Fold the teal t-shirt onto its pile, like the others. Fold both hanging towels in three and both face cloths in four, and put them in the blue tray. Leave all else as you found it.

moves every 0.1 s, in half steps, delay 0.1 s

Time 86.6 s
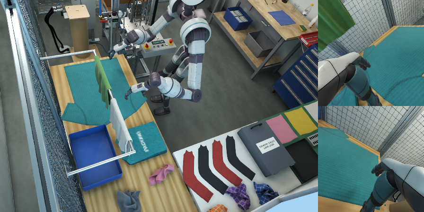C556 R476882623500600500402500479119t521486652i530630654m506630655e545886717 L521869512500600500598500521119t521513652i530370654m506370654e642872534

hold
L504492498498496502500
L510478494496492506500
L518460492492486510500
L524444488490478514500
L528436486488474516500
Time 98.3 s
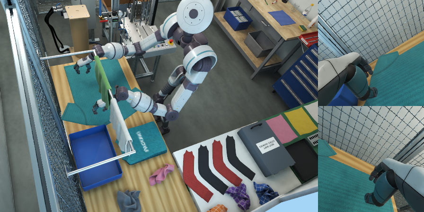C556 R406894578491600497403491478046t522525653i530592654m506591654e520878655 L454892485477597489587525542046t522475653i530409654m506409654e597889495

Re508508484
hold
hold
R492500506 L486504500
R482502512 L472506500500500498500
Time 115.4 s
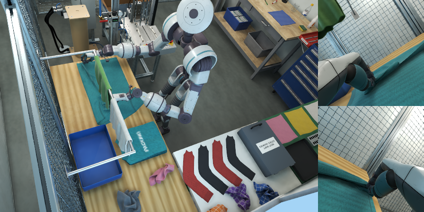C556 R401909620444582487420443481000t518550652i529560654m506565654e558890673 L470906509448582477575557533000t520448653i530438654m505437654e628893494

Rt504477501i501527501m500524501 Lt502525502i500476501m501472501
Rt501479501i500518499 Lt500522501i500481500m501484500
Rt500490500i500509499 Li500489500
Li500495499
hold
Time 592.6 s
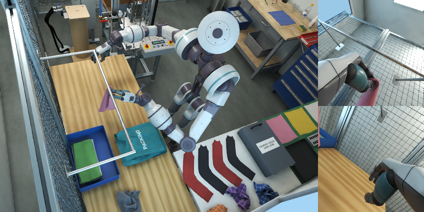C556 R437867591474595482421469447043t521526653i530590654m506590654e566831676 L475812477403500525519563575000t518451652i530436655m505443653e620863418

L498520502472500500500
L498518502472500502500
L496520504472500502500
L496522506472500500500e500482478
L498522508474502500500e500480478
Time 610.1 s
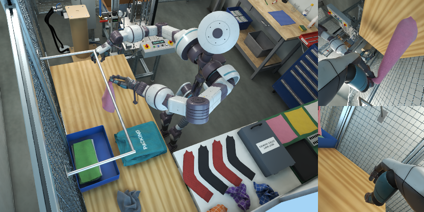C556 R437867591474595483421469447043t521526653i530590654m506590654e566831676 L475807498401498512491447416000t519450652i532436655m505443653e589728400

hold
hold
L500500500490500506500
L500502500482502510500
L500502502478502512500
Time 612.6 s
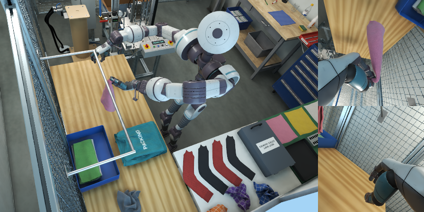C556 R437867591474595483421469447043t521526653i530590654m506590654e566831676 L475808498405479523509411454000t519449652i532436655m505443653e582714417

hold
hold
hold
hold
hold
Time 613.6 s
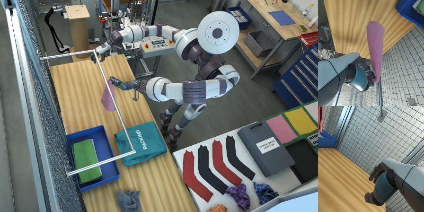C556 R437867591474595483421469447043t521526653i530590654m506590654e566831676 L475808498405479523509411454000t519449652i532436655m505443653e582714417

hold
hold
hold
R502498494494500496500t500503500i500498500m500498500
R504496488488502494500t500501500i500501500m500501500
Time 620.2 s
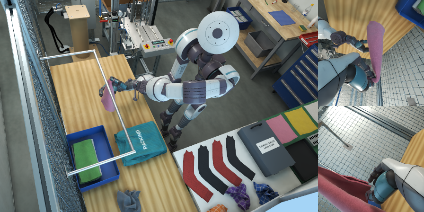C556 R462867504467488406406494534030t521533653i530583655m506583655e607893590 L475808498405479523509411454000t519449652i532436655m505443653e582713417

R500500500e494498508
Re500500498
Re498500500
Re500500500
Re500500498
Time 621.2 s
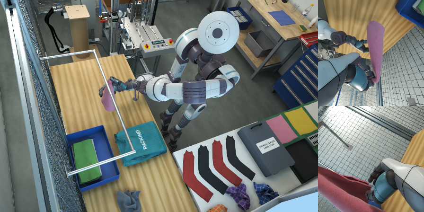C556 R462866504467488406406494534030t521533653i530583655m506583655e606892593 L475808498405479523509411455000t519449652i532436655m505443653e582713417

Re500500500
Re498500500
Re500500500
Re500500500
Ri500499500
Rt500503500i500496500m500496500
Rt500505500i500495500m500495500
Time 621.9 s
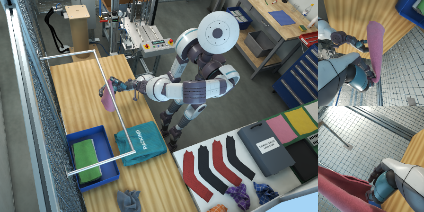C556 R462866503467488406406494534029t521533653i530582655m506583655e606892593 L475808498405479523509411454000t519449652i532436655m505443653e582713417

Ri500495500m500495500
Rt500504500i500494500m500495500
Rt500504500i500494500m500495500
Rt500504500i500494500m500495500
Rt500504500i500494500m500495500
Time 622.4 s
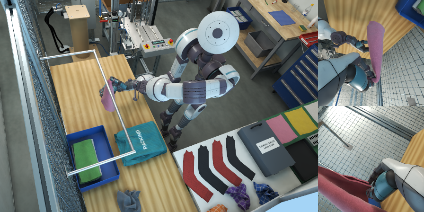C556 R462866504467488406406494534014t522540653i530574655m506575655e606892593 L475808498405479523509411454000t519449652i532436655m505443653e582714417

Rt500504500i500494500m500495500
Rt500504500i500494500m500495500
Rt500504500i500493500m500495500
Rt500505500i500493499m500495500
Rt500505500m500494500
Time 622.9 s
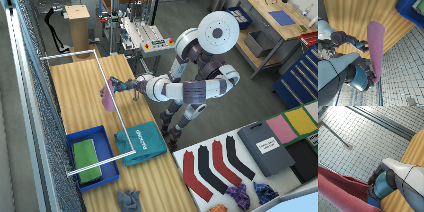C556 R462866504467488406406494534002t522544654i530566656m506567655e606892593 L475808498405479523509411454000t519449652i532436655m505443653e582714417

Rt500507500m500494500
Rt501510497i499491497m500498498
Rt502523492i499482493m500494496
Rt504534486i498474489m501491495
Rt504536484i498474488m501491496
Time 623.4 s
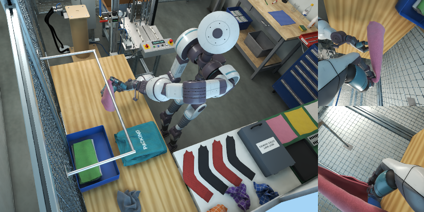C556 R462866504467488406406494534000t521548654i531564656m506559652e606892593 L475808498405479523509411454000t519449652i532436655m505443653e582714417

hold
hold
Rt505533485
hold
hold
hold
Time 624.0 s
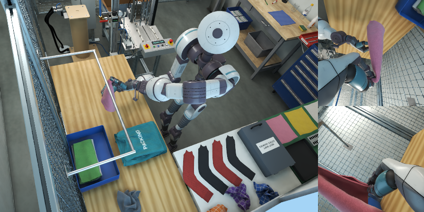C556 R462866503467488406406494534000t520549653i530564655m507558652e606892593 L475808498405479523509411454000t519449652i532436655m505443653e582714417

hold
hold
hold
hold
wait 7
R500502500
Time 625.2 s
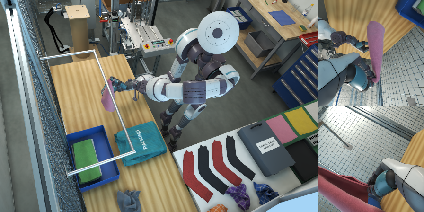C556 R462866504467488406406494534000t520549653i530564655m507558652e606892593 L475808498405479523509411454000t519449652i532436655m505443653e582714417

hold
hold
hold
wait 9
R500498504502498502500 L502500500504500498500e506512484
R500498508504498502500 L502502498510500494500e512526466
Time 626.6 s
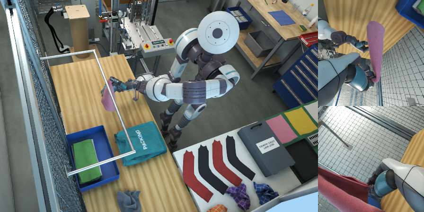C556 R462867503467488406406494533000t520549653i530564655m507558652e606892593 L475808498405479523509411454000t519449652i532436655m505443653e582714417

R498496514508500504500 L504504496516500490500e519544448
R500496516510500504500 L506506496520500488500
R498492518512498504500 L506506494524500486500
R498492520512498504500e498500510 L504504496524500486500
R498494522512498504500e494498520 L504506496524500486500
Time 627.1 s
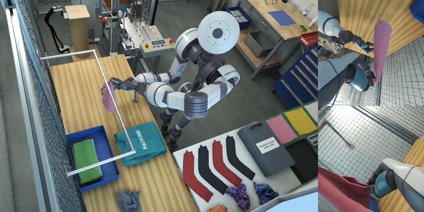C556 R462865507469495405406488531000t520549653i530564655m507558652e605892596 L476809497403485519500420439000t519449652i532436655m505443653e586723406

R496494524512498502500e494496526 L506506496522500486500
R496488522512498504500e490494528 L504502496522500488500
R498490522512498504500e490492532 L504504496524500488500
R500494520512498504500e492494534 L506510494524500486500
R496488520512500504500e488492532 L506506494524500486500
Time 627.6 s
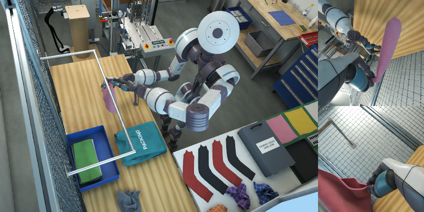C556 R461864514471504405406482528000t520549653i530564655m507558652e603891602 L477811496401494516492436424000t519449652i532436655m505443653e591736395

R496490520512500504500e490494526 L504506496524500486500
R498488520514498504500e492494522 L504504498524498488500
R500490520516498504500e492496520 L504506498524496488500
R498486520514498506500e490494520 L504504498524496488500
R498490520514498506500e490494520 L504508498524496488500
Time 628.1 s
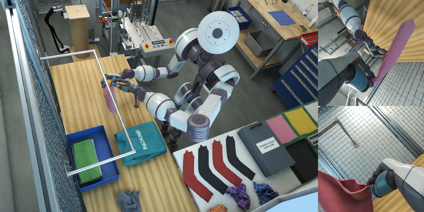C556 R461861519471515405406474524000t520550653i530564655m507558652e601889609 L478813494401503513487455411000t519449652i532436655m505443653e596750387

R498486518514498506500e488492522 L504504496524496488500
R498488518516498504500 L504506496524496488500
R498488520516498504500 L504504496524496488500
R498486520516498504500 L504506496524496488500
R498486520514498504500 L504506496522496488500
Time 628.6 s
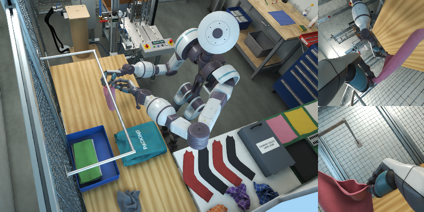C556 R460859524472527408407467519000t520550653i530564655m507558652e598888614 L479815493401512510487477403000t519449652i532436655m505443653e600763383

R498484520514498504500 L504506496522496488500
R498486520514498506500 L502506496524496488500
R498488516512498504500 L502506498520498490500
R498490512510498502500 L502504498514498494500
hold
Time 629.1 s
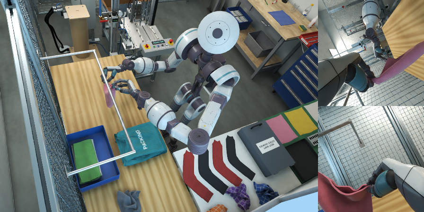C556 R459855529472536411409462513000t520550653i530564655m507558652e595885621 L480817492403521511489498401000t519449652i532436655m505443653e604776380

R500500502
hold
L500500500502500500500
hold
hold
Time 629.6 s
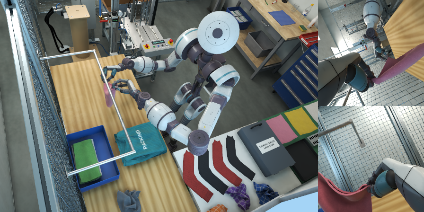C556 R459855530472538412409461512000t520550653i530564655m507558652e594885622 L480817492403521511489500401000t518449652i532436655m505443653e605778380

hold
hold
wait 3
R500496504504500502500 L502502500504498496500
R500494508508500504500 L502502500508496492500
R500490512514498504500 L504504498514492490500
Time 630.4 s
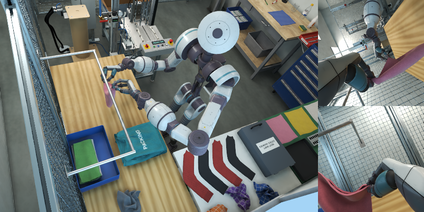C556 R459855530472538412409461512000t520550653i530564655m507558652e594884622 L480817492403521510490501401000t518449652i532436655m505443653e605779380

R500486514518498506500 L504506498518488488500
R500484514518498506500 L504508498520488486500
R500484514518498506500 L504506498520488486500
R498484514520498506500 L504506496520486486500
R500484514520498506500 L502506498520486488500
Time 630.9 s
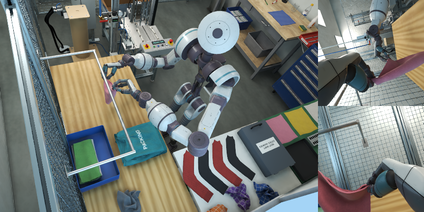C556 R459852533471549418411455504000t520550653i530564655m507558652e590882628 L481819491405531505500517402000t519449652i532436655m505443653e607783379

R500484514518498506500 L502508498520488488500
R500486512518498506500 L502510496522488486500
R500484510520498506500 L502506496522488486500
R500484510520498506500 L502506496520488486500
R502486510518498506500 L502506498520488488500
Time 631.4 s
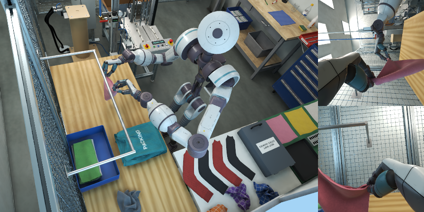C556 R459848537469561427414450494000t520550653i530564655m507558652e585878634 L482821490410543502515535408000t519449652i532436655m505443653e608790379

R502486510518498506500 L502508498520486488500
R502486508518498506500 L502510498520486488500
R500484506518498506500 L500506496518484488500e500518504
R500488506516498504500 L500506498516482490500
R500488506514498504500 L500504500512478492500
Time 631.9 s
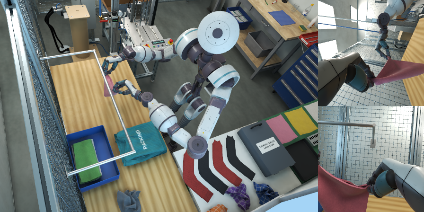C556 R459845540467571438417447484000t520550653i530564655m507558652e580873640 L482824489415553499531548418000t518449652i532436655m505443653e609796380

R502490506512498504500 L502508502510476492500
R502490504512498504500 L500504502510476494500
R500490504512498502500 L500506502512476494500
R500488504512498502500 L500506500512476492500
R500488504512498504500 L500506500510476492500e478520518
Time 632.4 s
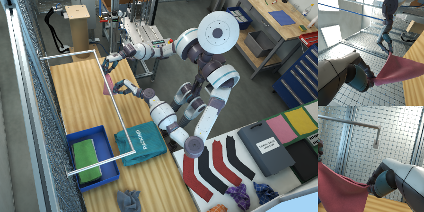C556 R459843542465576446419446477000t520551653i530564655m507558652e575869644 L483826489421560489550554432000t518449652i532436655m505443653e607804383

R500490504512498504500 L498506502510474492500
R500490504512498504500 L498506502510474494500
R502488504512498504500 L500504502512476494500
R502488504512498504500 L500506500512476492500e474518522
R502490504512500504500 L500506500510476492500
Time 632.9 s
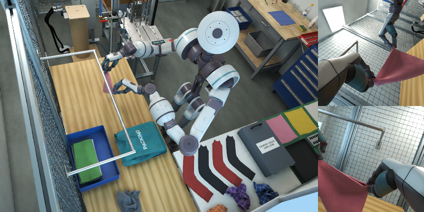C556 R459840543463580454421446470000t520551653i530564655m507558652e571865648 L483827488429567479567556452000t518449652i532436655m505443653e601810388

R500490504512500504500 L498504500510474492500
R500490504512498504500 L498506502510474492500
R502490502512498502500 L498506500510476492500
R502490502512498502500 L498506500510476492500
R502488502512498504500 L498506498510476492500e472514530
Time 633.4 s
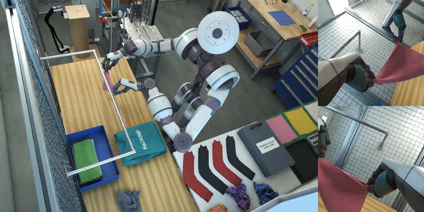C556 R459837544461584462424447463000t520551653i530564655m507558652e567861651 L483830488439575473579555474000t518449652i532436655m505443653e594815395

R500488502512498504500 L498506500510474492500
R500490502512498504500 L498504498510474492500
R500492504512498504500 L498508498510476492500
R502492502510498502500 L498506500508480494500
R502492500508500502500 L498502498504486496500e482502518
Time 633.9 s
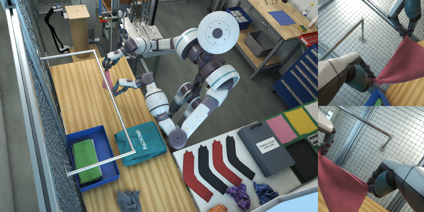C556 R460835545458586471426449456000t520551653i531564655m507558652e562856653 L483832488452582469586550498000t518449652i532436655m505442653e587820403

L498500498502492498500
hold
L502502498
L502500498498500500500
hold
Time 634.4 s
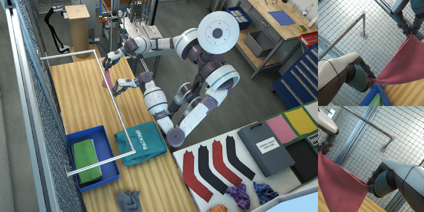C556 R460834545457586474427450454000t520551653i531564655m507558652e560855654 L483832487455584468587549505000t518449652i532436655m505442653e585821405

hold
hold
R498498502t504525490i498479491m500495498
R498498504t503519493i498483493m499497499
Rt503515494i499486494m499498499
R498500504t503513496i499487495m500499499
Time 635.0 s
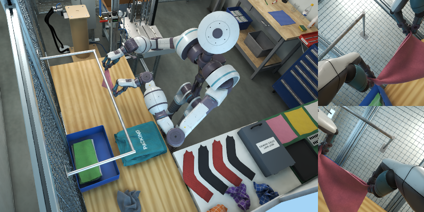C556 R460834545457586474427450454000t519551653i529564655m506559653e560855654 L483832487455584468587549505000t518449652i532436655m505442653e585821405

R498500504t503511497i500488496
Rt502509497i498489496m501500500
R498500504t502508497
Rt502507498i498490497
hold
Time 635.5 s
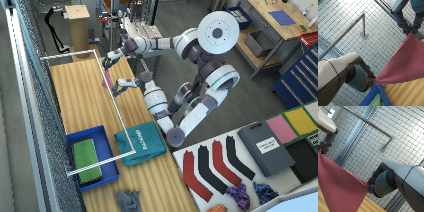C556 R459834546457586474427450454000t519550653i530565656m507560653e560854654 L483832488455584468587549505000t518449652i532436655m505442653e585821405

Rm499500501
R500498502t503507498
hold
Ri500492497
hold
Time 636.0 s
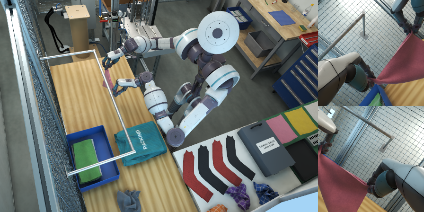C556 R459833546457586474427450454000t519549653i530564655m506559653e560854654 L483832488455584468587549505000t518449652i532436655m505442653e585821405

hold
hold
hold
hold
hold
hold
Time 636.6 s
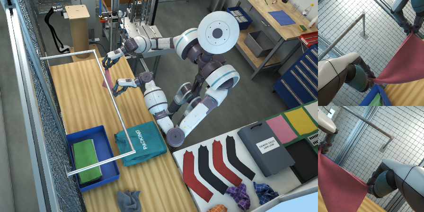C556 R459834546457586474427450454000t520548653i531563655m506559654e560854654 L483832488455584468587549505000t518449652i532436655m505442653e585821405

hold
hold
hold
hold
R500500500500506500500 L500500498500506500500
R500500500500512500500 L500500498500512500500
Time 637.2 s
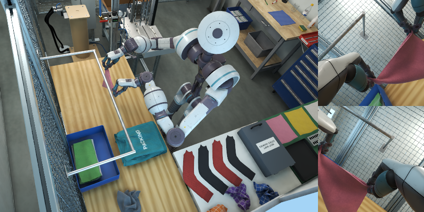C556 R459834546457586474427450454000t520548653i531563655m506559654e560854654 L483832488455584468587549505000t518449652i532436655m505442653e585821405

R500500496500520500500 L502500496500520500500
R500500496500526500500 L502500494500526500500
R502500494500530500500t502508498 L502500494500528500500
R502498496502532500500 L502500494500528500500e538476460
R500498496502532500500 L500498496500530500500
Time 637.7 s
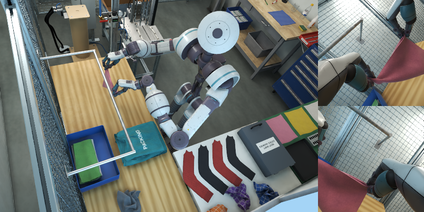C556 R460834546453586481419450469000t520548653i531563655m506559654e560863644 L483832488451584476587548490000t518449652i532436656m505442653e591819399

R500500496502530500500 L500498496500530500500
R502502494502530500500 L502502496502530500500
R502500494502530500500 L502500496502530500500
R500498494502530500500 L500500496502530500500
R498500496502530500500 L500500496502528500500
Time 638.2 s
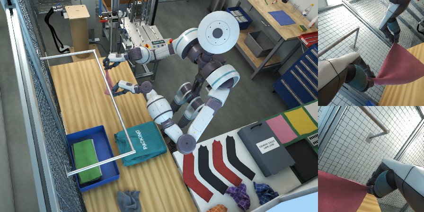C556 R460833545450586495414450493000t520547654i531562655m506560654e556871628 L483832488446583488581548468000t519449652i532435656m505442653e600813391

R498500496502524500500 L500500498502524500500
R500500498502518500500 L500498498502518500500
hold
L502500500
L502500502500502500500
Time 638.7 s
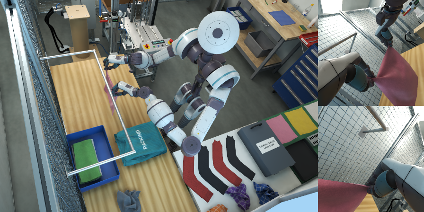C556 R460833545450586505414450509000t520547654i531562655m506560654e553874617 L482832487445583498575548455000t519448652i532434656m505442653e604808386

R500500500
hold
hold
hold
hold
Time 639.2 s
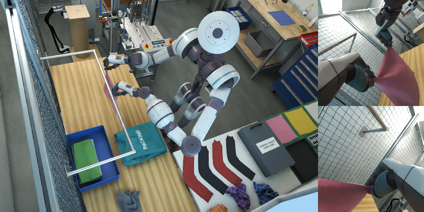C556 R460834545450586505414450509000t520547654i531562655m506560654e552874617 L483832488445583499574548454000t519448652i532434656m505442653e604808386

hold
hold
hold
hold
hold
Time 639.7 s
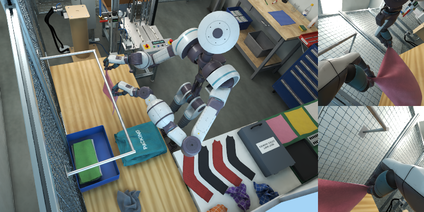C556 R460833545450586505414450509000t520547654i531562655m506560654e552874617 L483832488445583499574548454000t519448652i532434656m505442653e604808386

hold
hold
hold
hold
hold
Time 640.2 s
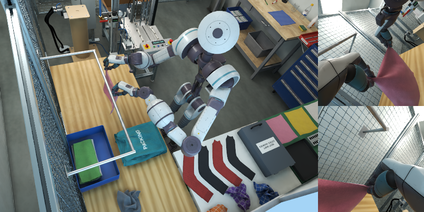C556 R460833545450586505414450509000t520547654i531562655m506560654e552874617 L483832488445583499574549454000t519448652i532434656m505442653e604808386

hold
hold
hold
hold
R502504502500496498500 L504502502500496498500
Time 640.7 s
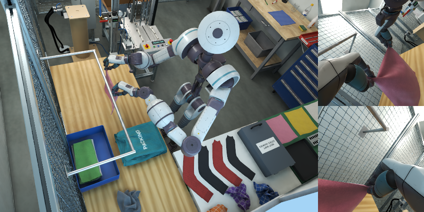C556 R460833545450586505414450509000t520547654i531562655m506560654e552874617 L483832488445583499574549454000t519448652i532434656m505442653e604808386

R506506506500490496500t503516495i499490496m501498499 L506506506500490496500
R510510510500484494500t505527490i498483493m501495497 L510510510498482494500e480512514
R512512510500478494500t506535485i497477490m501492495 L512512512498476492500
R512514510500476492500 L512512514498474494500
R510516510500476492500 L508514512496474494500
